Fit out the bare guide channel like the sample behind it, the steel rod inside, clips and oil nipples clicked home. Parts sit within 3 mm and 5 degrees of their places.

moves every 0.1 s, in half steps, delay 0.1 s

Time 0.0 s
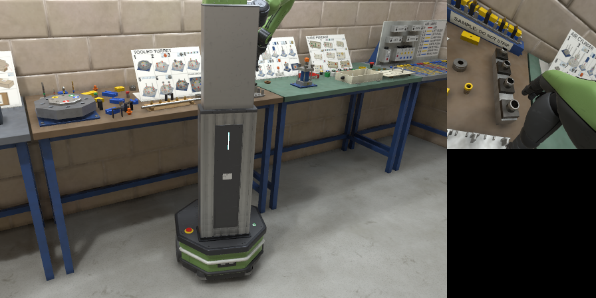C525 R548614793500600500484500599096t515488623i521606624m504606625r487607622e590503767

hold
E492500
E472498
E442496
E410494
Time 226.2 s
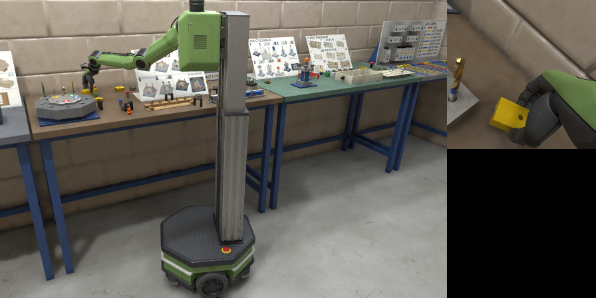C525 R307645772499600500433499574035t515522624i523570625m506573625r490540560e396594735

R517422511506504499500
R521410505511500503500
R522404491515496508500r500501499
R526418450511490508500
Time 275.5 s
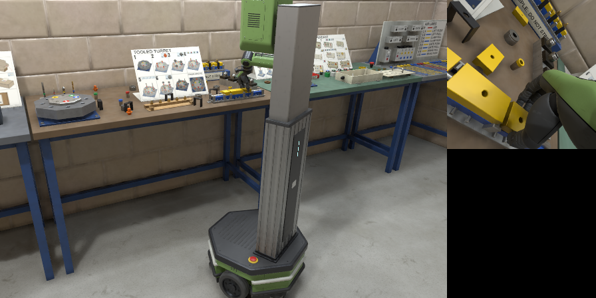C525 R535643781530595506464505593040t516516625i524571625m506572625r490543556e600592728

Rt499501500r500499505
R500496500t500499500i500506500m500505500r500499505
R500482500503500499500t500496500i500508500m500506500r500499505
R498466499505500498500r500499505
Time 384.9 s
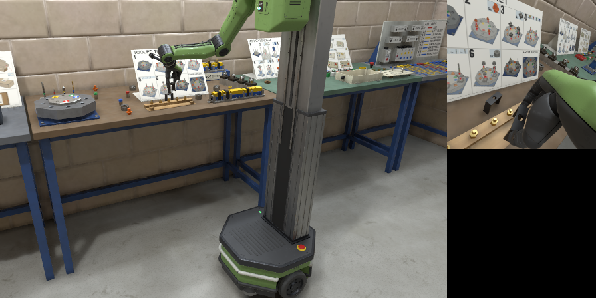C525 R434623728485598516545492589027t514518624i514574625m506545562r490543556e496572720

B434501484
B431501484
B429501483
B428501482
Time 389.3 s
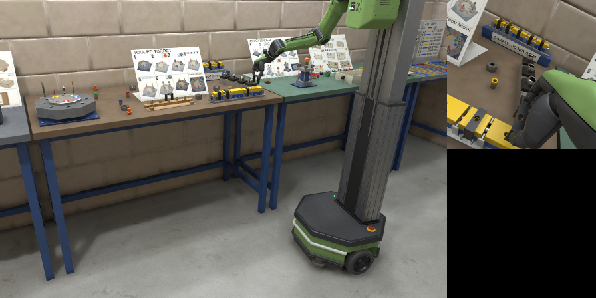C525 R551627788481598494450495587027t513518624i514574625m506545562r490543556e642566794

hold
R500500500
hold
R500500500t505532490
R497504499499504498500
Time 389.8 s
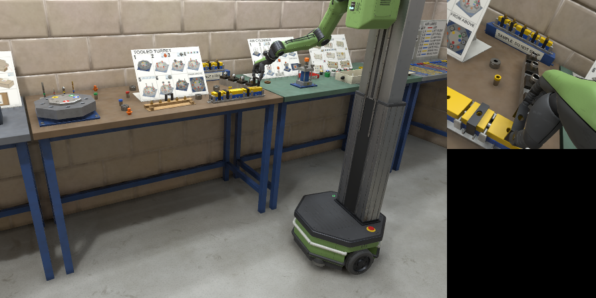C525 R551628788481598494450496587027t513518624i514574625m506545562r490543556e642567794

R495508498497508499500
R497508497497506499500
R499506498
R499506498
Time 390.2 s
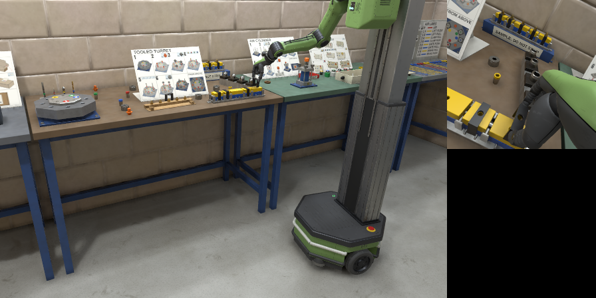C525 R551629787482598493453498588027t515518624i514575625m506545562r490543556e641568792

R500506500
R498504501500500500500
R498504501
R499504498t502532491
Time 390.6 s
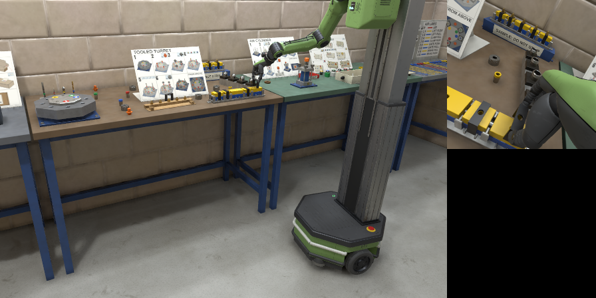C525 R550630788483598493453498588027t515518624i514575625m506545562r490543556e641569791

R501506497500500500500
R502508499
R501510502499500498500
R500512500
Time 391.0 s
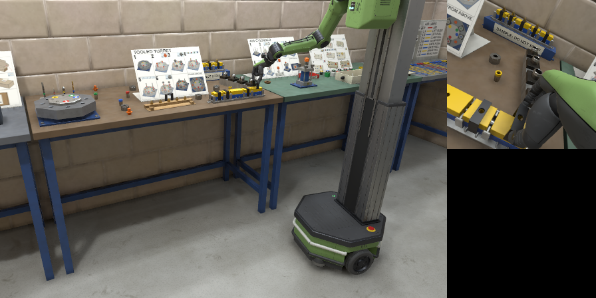C525 R550632788483598492453499588027t515518624i514574625m506545562r490543556e641570790

R500512500498500501500
R500510500498500501500
R501510502
R498510501
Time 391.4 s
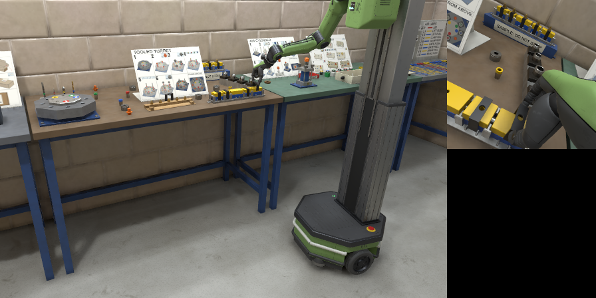C525 R550635788483598491453500588027t515518624i514574625m506545562r490543556e641570789

R500512500
R500512500499500498500
R500510500
R500510500498500501500
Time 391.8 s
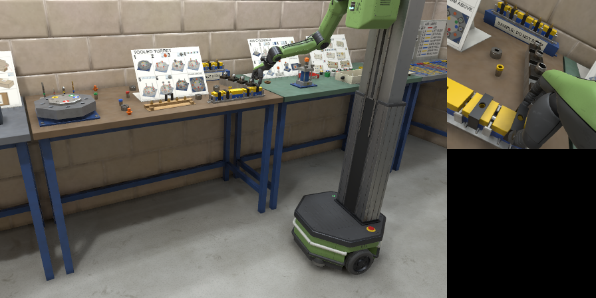C525 R550637788484598491453501588027t515518624i514574625m506545562r490543556e640571788

R500510500
R500508500
R500506500
R500506500500500500500
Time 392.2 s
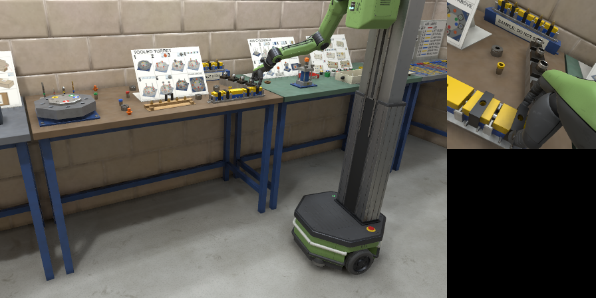C525 R550639788484598489453502588027t515518624i514574625m506545562r490543556e640572787

R497504499
R497504499
R500508500500500500500
R501510502
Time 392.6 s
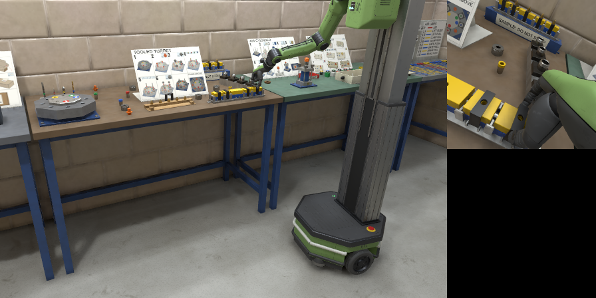C525 R550640788484598489453502588027t514518624i514574625m506545562r490543556e640572787

R501512502499500498500
R500510500
R501514502
R499518503497500499500
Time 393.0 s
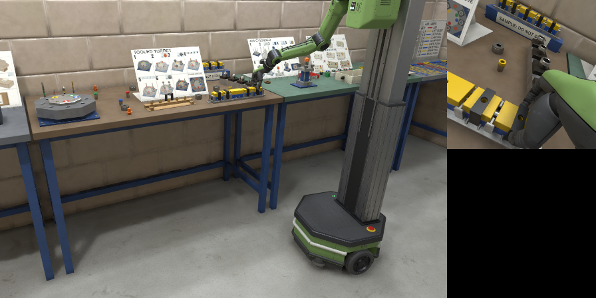C525 R550641788485598489453503588027t514518624i514574625m506545562r490543556e640573786

R499522503
R499526503
R499528504
hold
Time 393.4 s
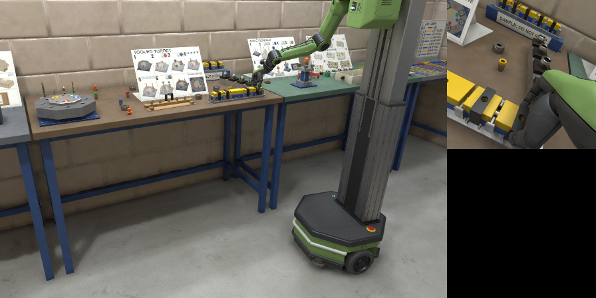C525 R550642788484598488452503588027t514518624i514574625m506545562r490543556e639573785

R496504501499500498500
hold
hold
hold
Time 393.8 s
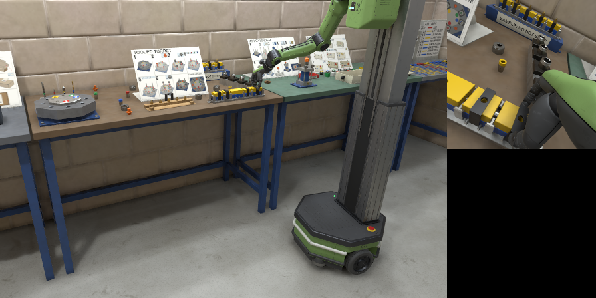C525 R550642788485598488452503588028t514516624i514573625m506545562r490543556e640573786

R497508499
hold
R498502501500500500500
hold
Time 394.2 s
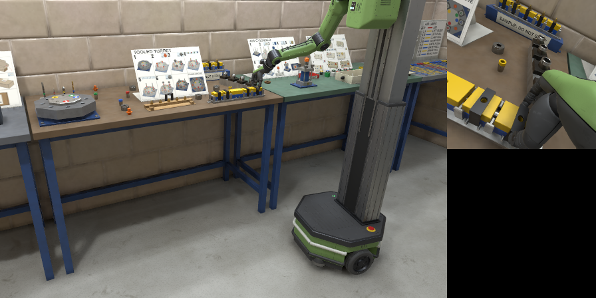C525 R550642788484598488452503588028t514517624i514573625m506545562r490543556e639573786

hold
Rt504534491i505472491
R500500500
hold
hold
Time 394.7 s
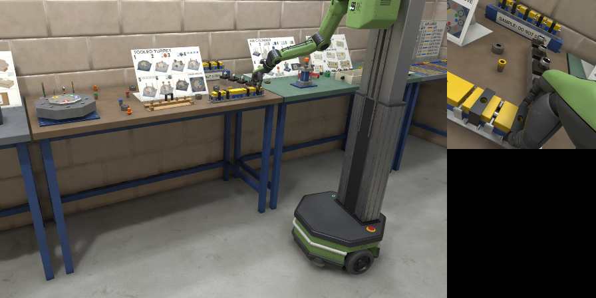C525 R550642788484598489453503588028t515516624i515573625m506545562r490543556e640573786

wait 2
Rt502519496i502484496
Rt500502500i500498500
Rt500499500i500501500
Rt500498500i500503500
Rt500498500i500504500
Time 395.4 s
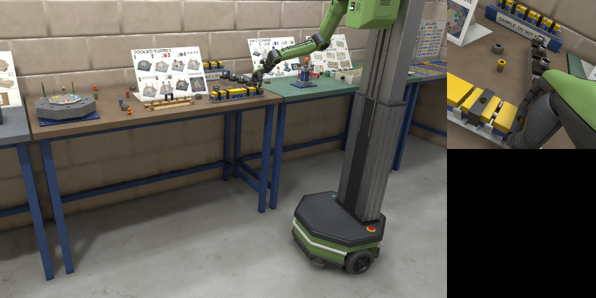C525 R550642788484598489452503588032t515513624i515574625m506545562r490543556e640572786

Rt500496500i500506500m500499502r500499502
Rt500498500i500504500m500498507r500499505
Rt501500500m500498507r500499505
R500496500t500496500i500506500m500499507r500499506
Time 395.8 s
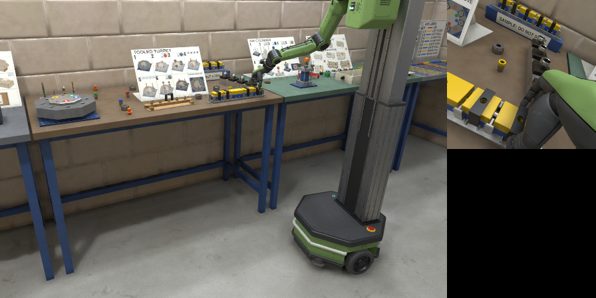C525 R550642788484598488452503588036t515510624i515580625m506544567r490542559e640572786

R501482497502502499500t500496500i500506500m500500505r500499505
R501468497504502501500t500497500r500499504
R501462497m500501502
R500470500503500503500
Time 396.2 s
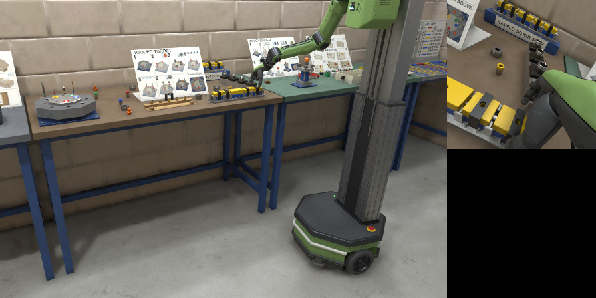C525 R550637788484598490453501588042t515507624i515586625m506543573r490541565e640572788

R500486500m500500501
hold
hold
B501500500
B507500501
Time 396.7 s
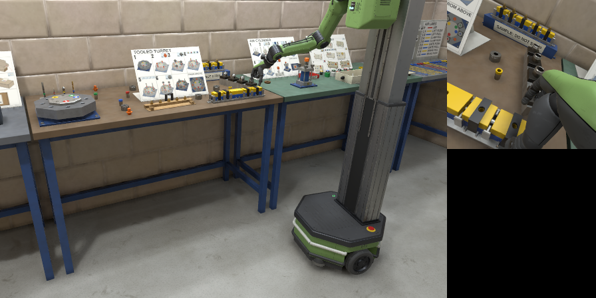C525 R550634788483598491453500588043t515507624i515586625m506544574r490540566e640570789

B515500501
B523500502
B530500502
B538500502
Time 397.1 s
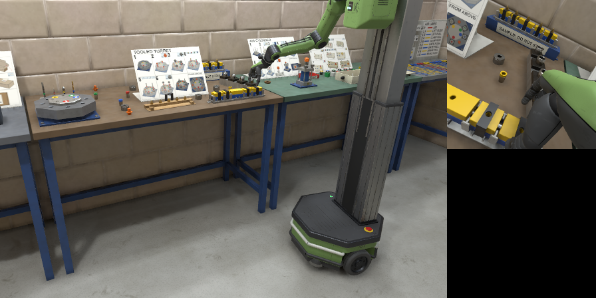C525 R545634786483598491453500588043t515507624i515586625m506543574r490540566e635570788

R497500499 B545500503
B551500504
B556500504
B561500505
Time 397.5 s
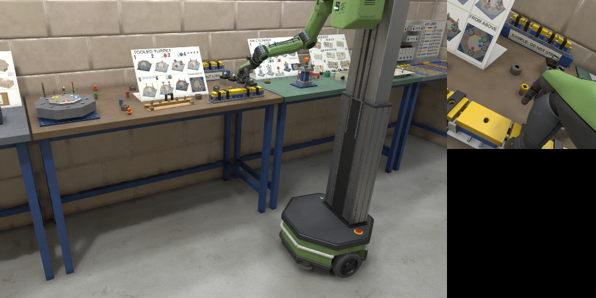C525 R526634779483598491452500588043t515507624i515586625m506543574r490540566e616570782

B565500506
B568500506
B570500505
B571500506
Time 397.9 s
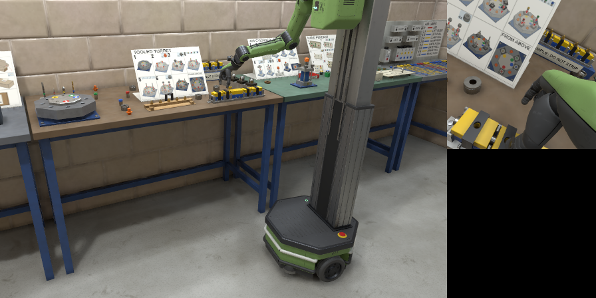C525 R494634767483598491451500587043t515507624i515586625m506543574r490540566e581570770

B572501506
B571501506
B569500504
B566500504
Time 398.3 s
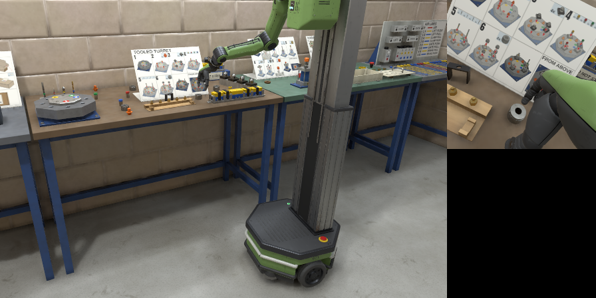C525 R467634756483598490449500586043t515507624i515586625m506543574r490540566e557570762

B562500505
B558500505
B553500504
B548500505
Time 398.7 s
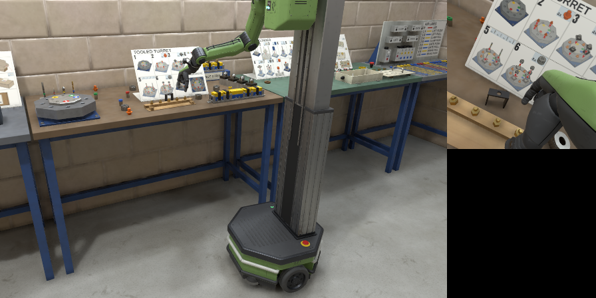C525 R441634745484598490448500586043t515507624i515586625m506543574r490540566e531570752

B541500504
B533500503
R504498501500500500500 B526500502
B518500502
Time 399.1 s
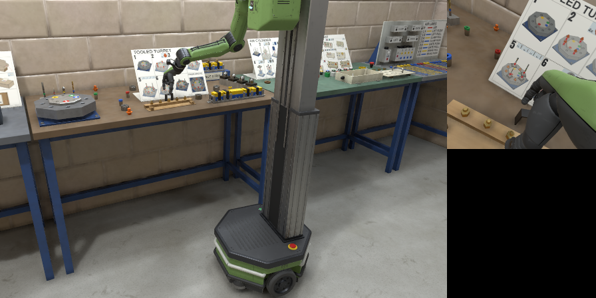C525 R422634737484598490447500585043t515507624i515586625m506543574r490540566e513570745

B510500501
hold
hold
hold
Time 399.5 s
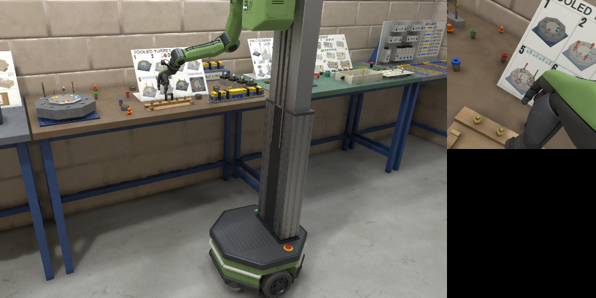C525 R417634735484598490447500585043t515507624i515586625m506543574r490540566e508570743

hold
hold
hold
hold
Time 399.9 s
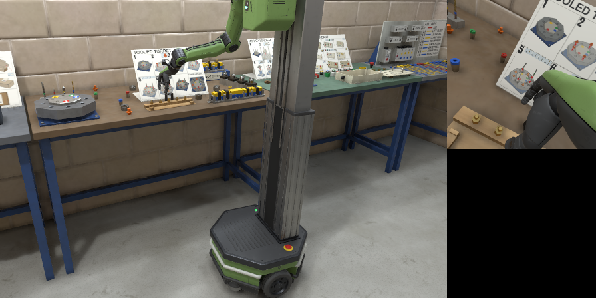C525 R418634735484598490447500585043t515507624i515586625m506543574r490540566e508570743

hold
R500494506499512502500
R500488515497526503500
R499488521497540503500
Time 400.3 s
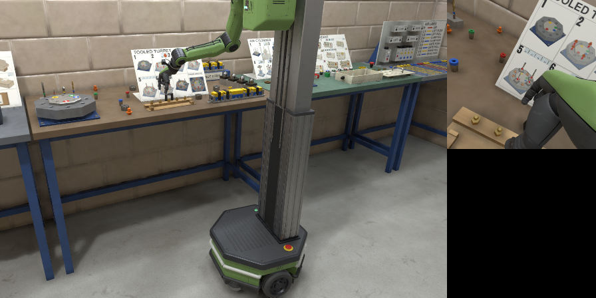C525 R418633736482598490452500588043t515507624i515586625m506543574r490540566e507570743

R501490527495550503500
R503492528495558505500
R506494529497560505500
R507496527499560502500
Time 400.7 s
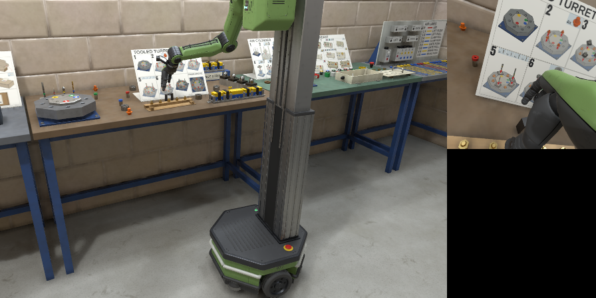C525 R418632741477597494483502599043t515507624i515586625m506543574r490540566e504571741

R509498527499560502500
R511500526501562502500
R513502524502560501500
R515506519504558499500
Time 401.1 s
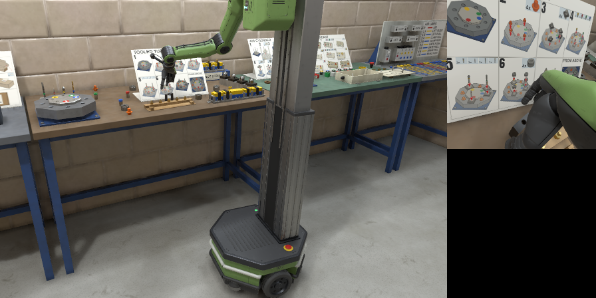C525 R420631747474596504528503596043t515507624i515586625m506543574r490540566e496572736

R519512516503554497500
R519518509503540497500
R518520504501526498500
R511514501501512498500
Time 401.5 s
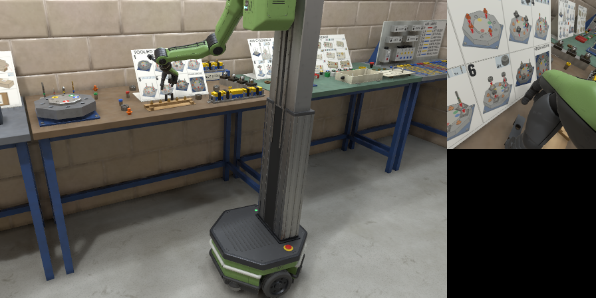C525 R423634751479596516562500578043t515507624i515586625m506543574r490540566e489573730

hold
hold
R499498498500500500500
hold
R499504498
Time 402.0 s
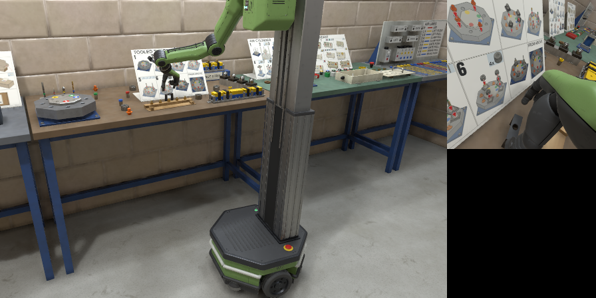C525 R425636751481597518566500575043t515507624i515586625m506543574r490540566e488573729

R499520498497498495500
R499536498492496492500t500503500i500497500
R498540499492498492500t500504500i500494500
R499534498494500493500t501514499i501485499m500500497r500500498
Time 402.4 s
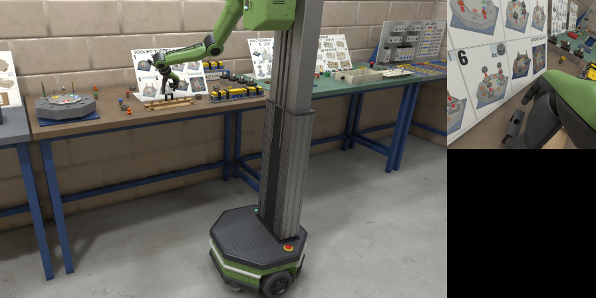C525 R425641750485598514565500576040t515508624i515584625m506543574r490540566e486573727

R499518498t500502500i500497500m500500499r500500501
Rt500498500i500505500m500500501r500500501
R500500500500498500500t500495500i500508500
Rt500503500i500496500
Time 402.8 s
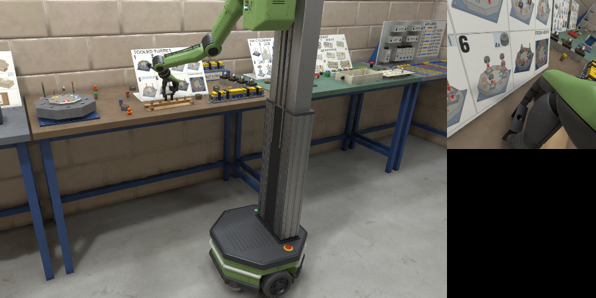C525 R425645750487598512565500576035t515512624i515581625m506543574r490540566e484573724

Rt500505500i500495500
Rt500506500i500495500
Rt500505500i500496500
Rt500499500i500499500
Rt500510499i501490499m500500498r500500499
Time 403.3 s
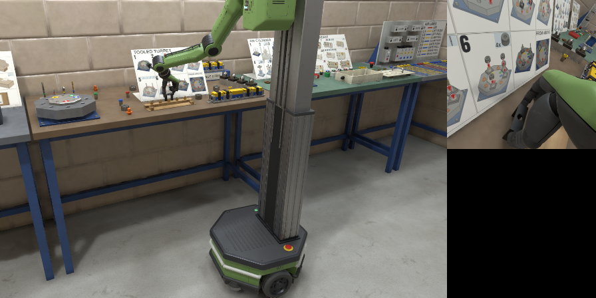C525 R425645750487598511565500576029t515516625i515577625m506543575r490540566e484573724

Rt501522495i502479495m500500497r500500497
Rt502532492i503471492m500500497
R500498500m500500497r500500497
R499488498t503532491i505469491m500500497r500500497
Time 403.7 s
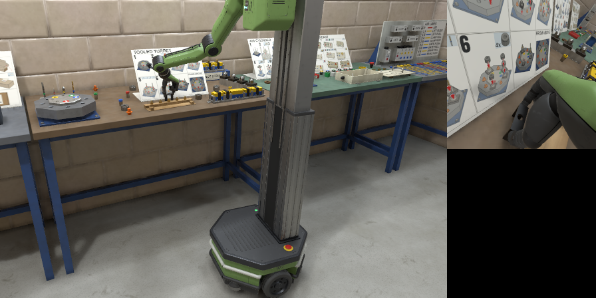C525 R425645750487598511565500576026t515518624i514575625m506544571r490541563e484573724

R499474498502500499500m500500497
R499464498504500499500m500500497r500500497
R499458498503500497500
R499452496505500497500m500500497r500501497
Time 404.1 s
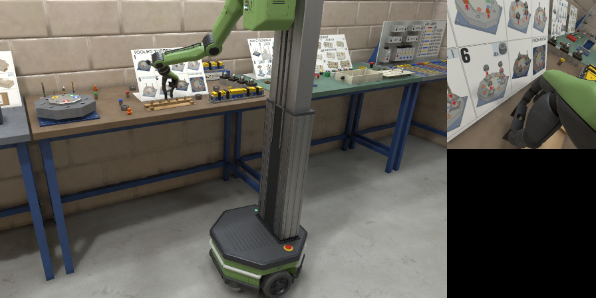C525 R424637750488598514565497576026t515519624i518575625m506544567r490541559e485573726

R499448496506500498500
R499452498506500498500t504531491m500500497r500501498
R499462498
R499478498
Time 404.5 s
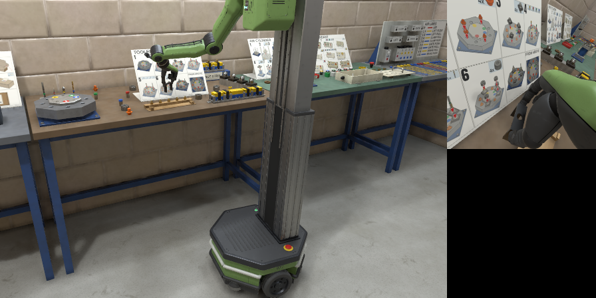C525 R424628750489598517565494576026t515519624i518575625m506544564r490542557e485572729

Rm500501499r500501499
hold
R500500500500500500500
Rt505531491i501469490 B500500499
B500500489
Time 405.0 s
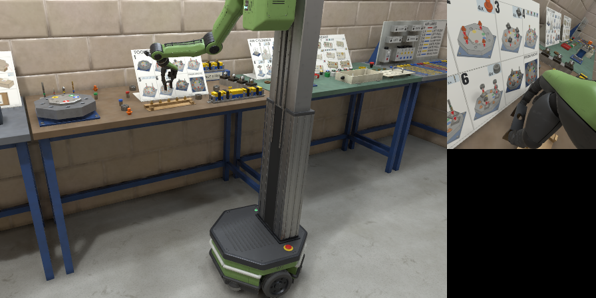C525 R424627749489598517565494576026t515519624i518575625m506545563r490543556e485571729

B500500471
R502500501 B500500456
B500500453
R503500503 B500500463
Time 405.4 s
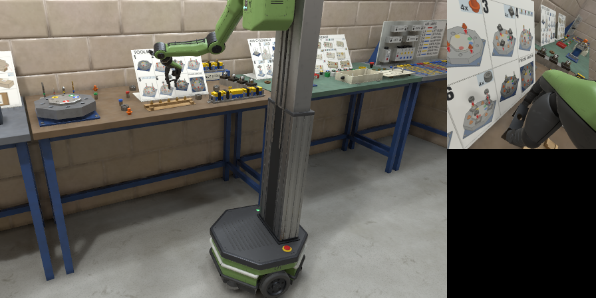C525 R431627758491598518570493571026t518518624i514575625m506545563r490543556e491571734

R500500500 B499500482
R498500494t500532491 B495500498
R498498494 B485500504
B473500505
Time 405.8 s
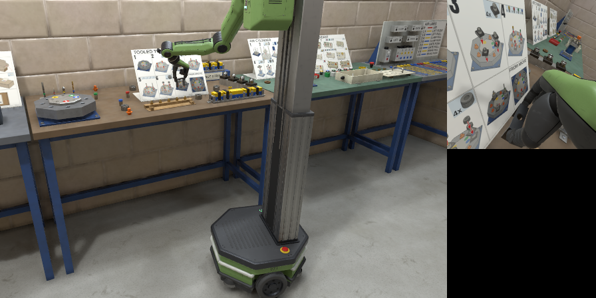C525 R439627767492598519575494566026t518518624i514575625m506545563r490543556e497571738

B461500506
B452500507
B444500507
B439499508
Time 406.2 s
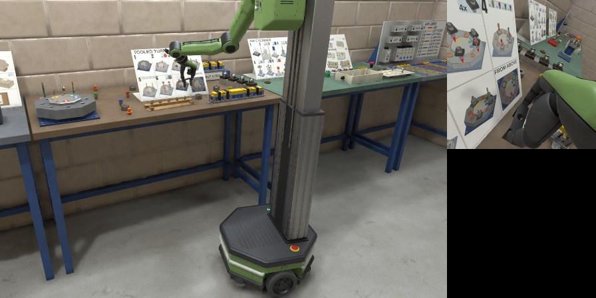C525 R452627769492598519574493567026t517518624i514575625m506545563r490543556e510571741

B436499509
B434499507
Rt500531491 B435500506
B438500507
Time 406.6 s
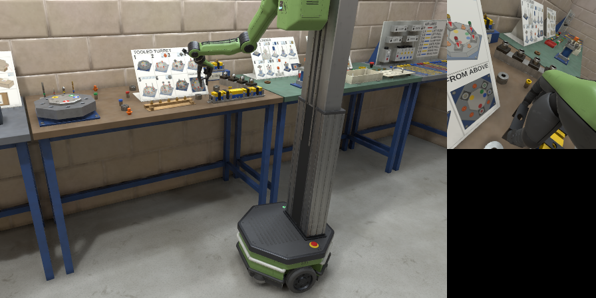C525 R476627772491598519572493569026t517518624i514575625m506545563r490543556e535571746

B444500507
B451500507
B461500506
B472500504
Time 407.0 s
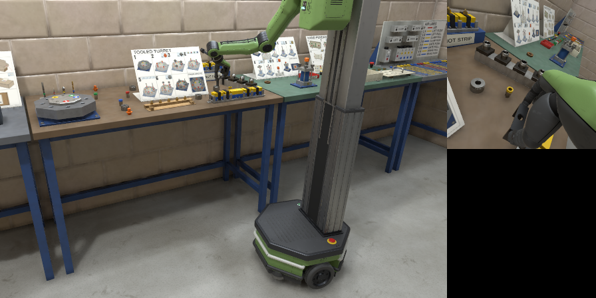C525 R499626777490598518571494570026t515518624i514575625m506545563r490543556e557571752

B483500502
hold
hold
hold
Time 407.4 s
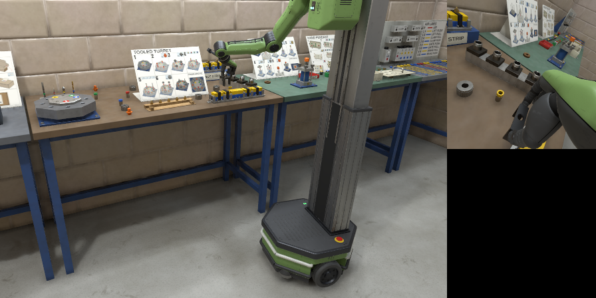C525 R506626779490598518570494571026t515518624i514575625m506545563r490543556e565571754

hold
hold
R504494501501490504500
R503490501502476506500
